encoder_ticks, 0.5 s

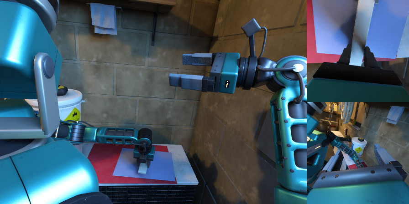R joints 66 29 -16 103 -53 78 -49, 370 -71 585, -22 97 -7, 88 23 42, 94. L joints 50 24 -64 85 -145 92 84, 526 148 68, 26 18 -95, 55 -83 -1, 39. Torso joints 28. Camera 26 -259 621, 75 58 -32, 63 -77 9
2800,2375,1863,3217,1446,2939,1494,94,2623,2317,1320,3013,398,3093,3009,39,28

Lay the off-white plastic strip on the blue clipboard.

2799,2375,1864,3217,1446,2939,1493,94,2615,2277,1299,2941,373,3043,3006,28,28
